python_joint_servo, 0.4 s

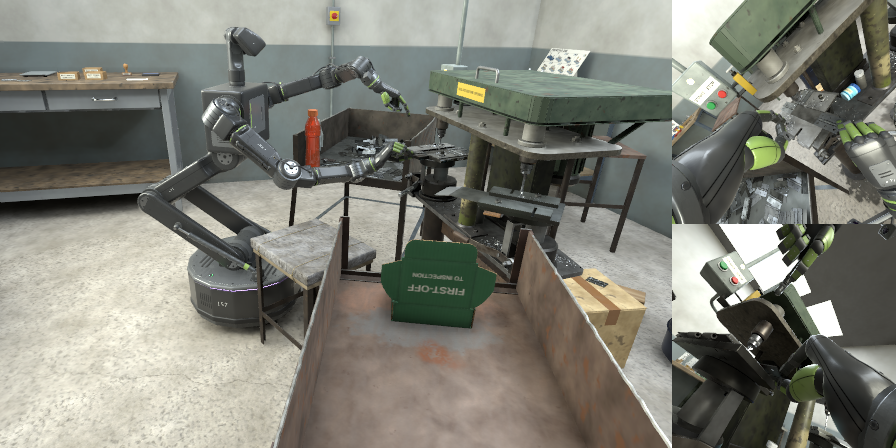R joints 52 7 -62 59 -89 -49 124, 725 -21 805, 99 7 -12, 12 5 99, 0, tips 15 41 124, 17 52 126, 6 45 63, -10 44 56, -22 42 51. L joints 107 18 -87 74 62 -84 67, 635 72 930, 15 2 -99, -97 -19 -15, 0, tips 33 -78 95, 29 -110 121, 6 -40 64, -10 -38 59, -22 -37 55. Torso joints 189. Base. Camera 763 -1695 1253, -17 89 -41, 98 20 2
right.servo_j([0.906, 0.130, -1.079, 1.023, -1.551, -0.851, 2.171])
right.gripper.move(0.000)
right.move_thumb(0.015, 0.041, 0.124)
right.move_index(0.017, 0.052, 0.126)
right.move_middle(0.006, 0.045, 0.063)
right.move_ring(-0.010, 0.044, 0.056)
right.move_little(-0.022, 0.042, 0.051)
left.servo_j([1.874, 0.306, -1.515, 1.295, 1.075, -1.470, 1.169])
left.gripper.move(0.000)
left.move_thumb(0.033, -0.078, 0.095)
left.move_index(0.029, -0.110, 0.121)
left.move_middle(0.006, -0.040, 0.064)
left.move_ring(-0.010, -0.038, 0.059)
left.move_little(-0.022, -0.037, 0.055)
torso.move(0.189)
base.move(0.000, 0.000, 0.000)

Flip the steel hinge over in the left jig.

right.servo_j([0.906, 0.131, -1.079, 1.024, -1.549, -0.850, 2.170])
right.move_thumb(0.016, 0.061, 0.115)
right.move_index(0.021, 0.031, 0.117)
left.move_thumb(0.033, -0.078, 0.094)
left.move_ring(-0.010, -0.038, 0.058)
